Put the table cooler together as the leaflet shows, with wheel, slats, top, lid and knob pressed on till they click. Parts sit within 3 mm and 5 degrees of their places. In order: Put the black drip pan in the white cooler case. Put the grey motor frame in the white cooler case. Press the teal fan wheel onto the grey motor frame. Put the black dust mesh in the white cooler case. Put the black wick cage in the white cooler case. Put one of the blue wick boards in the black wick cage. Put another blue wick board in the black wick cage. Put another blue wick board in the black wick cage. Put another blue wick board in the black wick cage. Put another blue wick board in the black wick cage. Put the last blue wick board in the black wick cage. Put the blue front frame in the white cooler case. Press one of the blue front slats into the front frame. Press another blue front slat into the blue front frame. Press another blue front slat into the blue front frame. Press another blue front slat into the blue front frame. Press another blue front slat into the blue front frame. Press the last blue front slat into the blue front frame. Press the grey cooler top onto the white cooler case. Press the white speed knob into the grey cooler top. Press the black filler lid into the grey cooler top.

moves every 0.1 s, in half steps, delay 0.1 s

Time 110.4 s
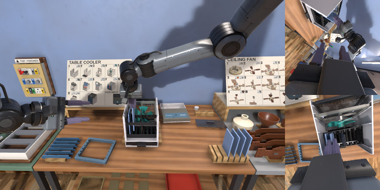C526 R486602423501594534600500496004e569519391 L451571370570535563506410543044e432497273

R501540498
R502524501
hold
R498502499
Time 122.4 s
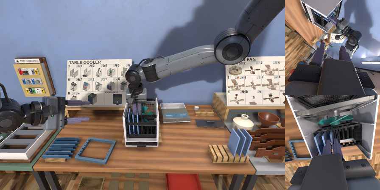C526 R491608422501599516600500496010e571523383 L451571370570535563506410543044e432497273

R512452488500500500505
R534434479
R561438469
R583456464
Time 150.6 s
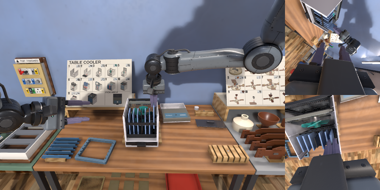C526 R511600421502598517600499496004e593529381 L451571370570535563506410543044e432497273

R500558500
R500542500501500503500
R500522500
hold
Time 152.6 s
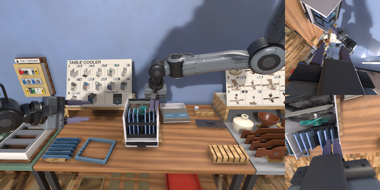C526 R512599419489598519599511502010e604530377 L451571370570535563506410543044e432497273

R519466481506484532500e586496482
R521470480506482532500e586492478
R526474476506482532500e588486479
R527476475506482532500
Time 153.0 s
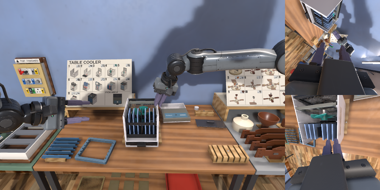C526 R516591414464591521593533516010e623528373 L451571370570535563506410543044e432497273

R534476471506482532500
R540476468507484535500
R552476461507484535500
R560476455506482532500
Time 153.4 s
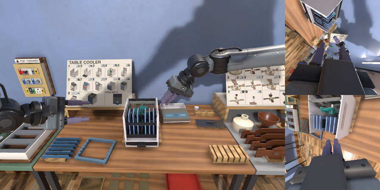C526 R525586408440578519579554529010e643521368 L451571370570535563506410543044e432497273

R561478453506482532500
R558480456506482532500
R553480455508482533500
R549482458508484533500
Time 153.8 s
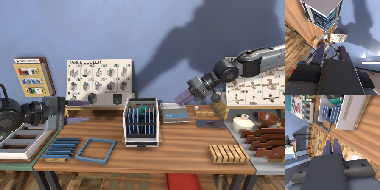C526 R538580398421560512559569542010e660508365 L451571370570535563506410543044e432497273

R545486457506484532500
R543486461506484532500
R539486463506484532500
R537488466506484529500
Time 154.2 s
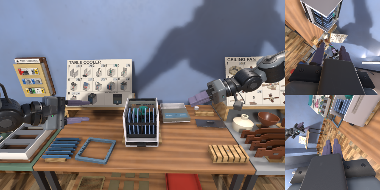C526 R548577388408539504535578552010e667500364 L451571370570535563506410543044e432497273

R527492475505488522500
R518494483503494514500
hold
R501500498
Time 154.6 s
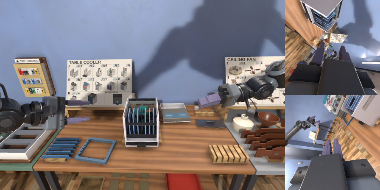C526 R553575383403525499520580556010e669499365 L451571370570535563506410543044e432497273

R500500500500498500500
R500500500
hold
B502500499
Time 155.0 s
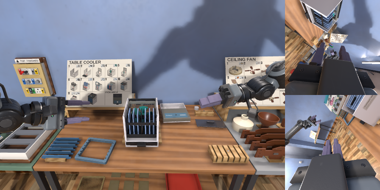C526 R553575383403525498519580556010e669499365 L451571370570535563506410543044e432497273

B509501493
B523502481
B538502469
B549502460
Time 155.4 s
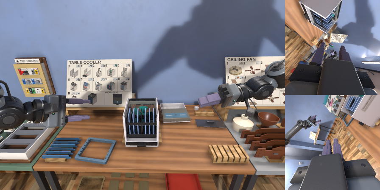C526 R552575388403525501522580555010e665499367 L449571379572535560508410543044e425497287

B553502456
B552501457
B546501462
B534501472
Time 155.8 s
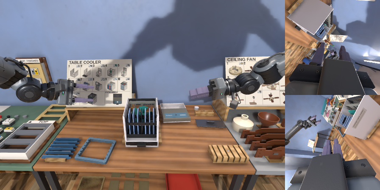C526 R548575408404525514529580552010e659499371 L445571412579535550514410542044e410497322

B518501484
hold
hold
hold
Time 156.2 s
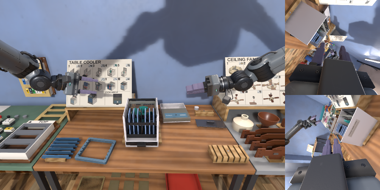C526 R548575414405525518531580551010e657499372 L445571422581535547515410541044e407497330

hold
hold
hold
R500504500 L500504500
R500516500e500516500 L500516500e500516500
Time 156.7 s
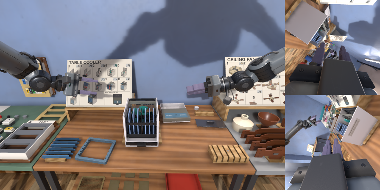C526 R548575413405525518531580551010e657499372 L445571421581535547515410541044e407498330

R500532500e502532501 L500530500e498532499
R500544500e500544500 L501544498e500544500
R500550500e496548500 L500552500e504546505
R500550500e496546500 L500550500e503546507
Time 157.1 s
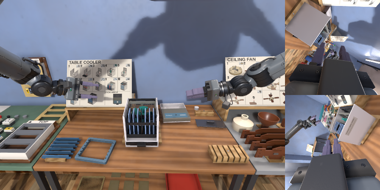C526 R548583413405525518531580551010e657508372 L445579421581535547515410541044e407506331

R500544500e498542499 L500542500e501542503
R500538500e500538500 L500538500e498538499
R500536500e502538501 L500538500e498538499
R500536500e503538499 L500536500e499538497
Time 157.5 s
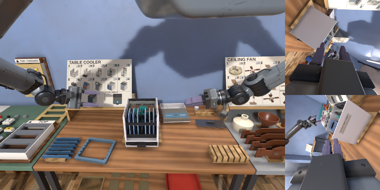C526 R548592413405525518531580551010e657517372 L445588421581535547515410541044e407515331

R500528500e506534499 L500528500e497536493
R500514500e504518500 L500514500e497520493
hold
hold
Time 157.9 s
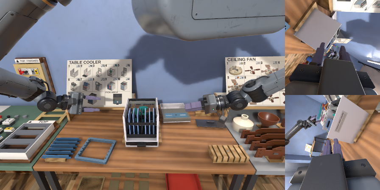C526 R548597413405525518531580551010e657521372 L445593421581535547515410541044e407520330

hold
hold
L500508500495498504488
L497516501489494510500
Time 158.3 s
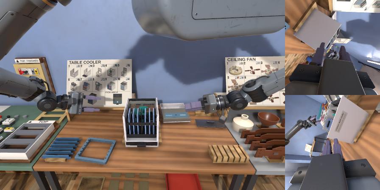C526 R548597413405525518531580551010e657521372 L445594421580537547516411542044e407520330

L496528502483490516500
L494540501479488520500
L494546501476486523500
L494546501475486525500
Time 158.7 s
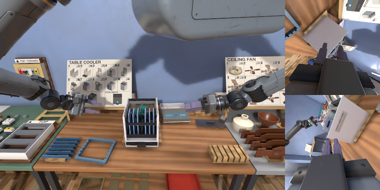C526 R548597413405525518531580551010e657521372 L444602422570555546524421557032e408520328

L498546499476486523500
L501546498476488523500
L499548497476488523500
L498548499476486523500
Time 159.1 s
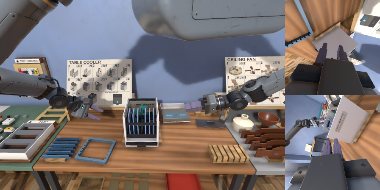C526 R548597413405525518531580551010e657521372 L444611421556571542529436571032e409522328

L499552494475486525500
L499552494475486525500
L498548496476486523500
L496544495476488523500
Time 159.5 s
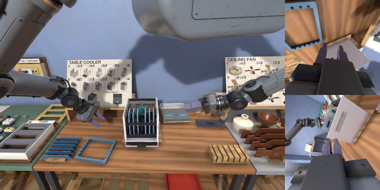C526 R548597413405525518531580551010e657521372 L443622421538587532531455584032e412526332

L496538495476488523500
L495534497476486523500
L495530497476486523500
L495528497475486525500
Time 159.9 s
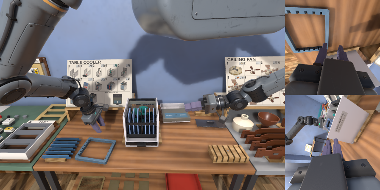C526 R548597413405525518531580551010e657521372 L442630420520596518528477593032e416530339

L495526497476488523500
L496526495479490520500
L498522496483492516500
L499516497491494511500
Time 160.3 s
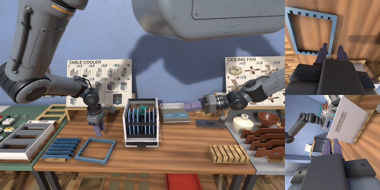C526 R548597413405525518531580551010e657521372 L441636419502600502521498598032e423535351

L498508499
hold
Le496496507
hold
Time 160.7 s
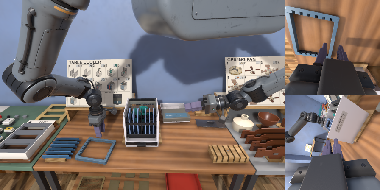C526 R548597413405525518531580551010e657521372 L441637419500600500520500598032e424535352

hold
L500538500498500499500
L500570500
L504560500
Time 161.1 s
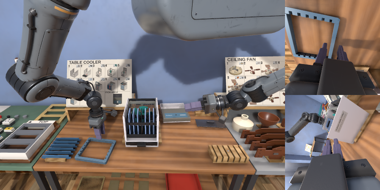C526 R548597413405525518531580551010e657521372 L441645419500600499520501598032e428537355

L500536500
L497516501
hold
hold
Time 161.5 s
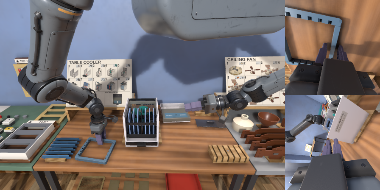C526 R548597413405525518531580551010e657521372 L441650419500600500520500598032e430538357

L498500499500498500468
hold
hold
hold
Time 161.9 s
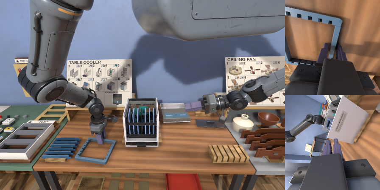C526 R548597413405525518531580551010e657521372 L441650419500600500519500598012e430538356

hold
hold
L502496501
L502482501504500500500
L502462501510500499500e468486471
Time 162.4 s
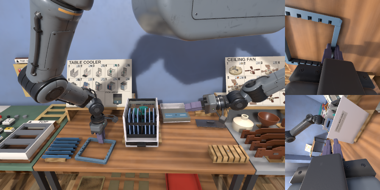C526 R548597413405525518531580551010e657521372 L441650419500600500519500598011e430538356

L504434500520498498500
L508410502530498497500
L512400500534498495500
L516396500536498494500
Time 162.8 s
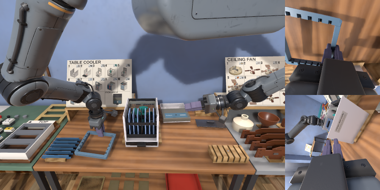C526 R548597413405525518531580551010e657521372 L443633419501598518518482597011e417531339

L519396500538498495500e451448419
L520396498538498495500e455444428
L520398498536498494500e464444433
L523398497536498494500e470444437
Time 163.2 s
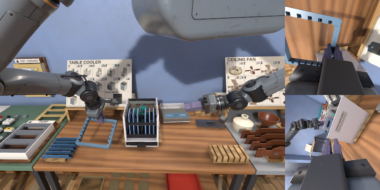C526 R548597413405525518531580551010e657521372 L447611419504590544515456589011e408520322

L528402493538496495500e477446441
L532404489538496495500
L540410485538498495500
L549416481538498495500
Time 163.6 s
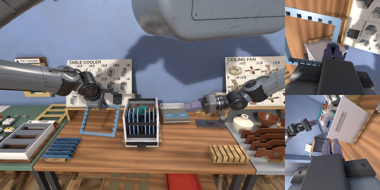C526 R548597413405525518531580551010e657521372 L453589417506574567511433573011e404509311

L562426479538496495500
L570436482537496497500
L579446485537496497500
L586454489538496495500
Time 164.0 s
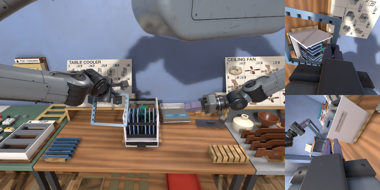C526 R548597413405525518531580551010e657521372 L468573412507553584507415553011e412516302

L589462493538496495500
L586468497537496497500
L574476498537496497500e576556488
L559482499537496497500e560542497
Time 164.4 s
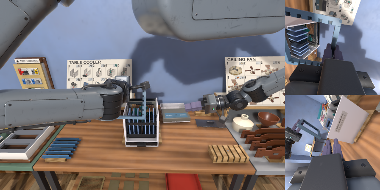C526 R548597413405525518531580551010e657521372 L487565411506527596503404527011e430530296

L539492501535498496500
R500500500 L526502500531498495500
L514508499520500498500
L507512500510500499500
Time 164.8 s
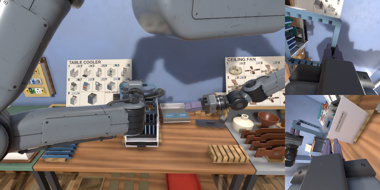C526 R548597413405525518531580551010e657521372 L495564411504503600500400503011e438536297

L502508501
hold
hold
L500506500
